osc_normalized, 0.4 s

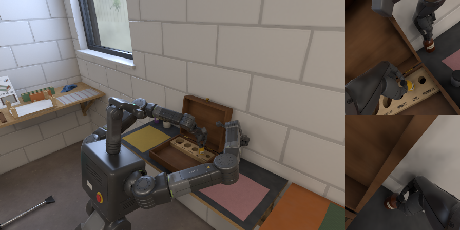R 713 -243 90, 1 0 -100, 100 1 1, 8, tips 15 30 124, 15 62 125, 6 44 65, -9 41 57, -21 40 52. L 585 -80 97, 0 -5 -100, -100 -1 0, 5, tips 15 -34 124, 15 -62 125, 7 -45 62, -10 -43 56, -22 -42 51. Base. Camera -272 -759 861, 60 65 -46, 72 -69 -3

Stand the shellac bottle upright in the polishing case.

[0.000, 0.000, 0.000, 0.000, 0.000, 0.000, 1.00, 0.000, 0.000, 0.000, 0.000, 0.000, 0.000, 0.000, 0.007, -0.009, -0.001, 0.006, -0.006, -0.003, 0.006, -0.005, -0.002, 0.004, 0.010, 0.000, 0.000, 0.000, 0.85, -0.009, 0.101, 0.032, -0.017, -0.111, 0.034, 0.000, 0.000, 0.000, 0.000, 0.000, 0.000, 0.000, 0.000, 0.000, 0.000, 0.000, 0.000]
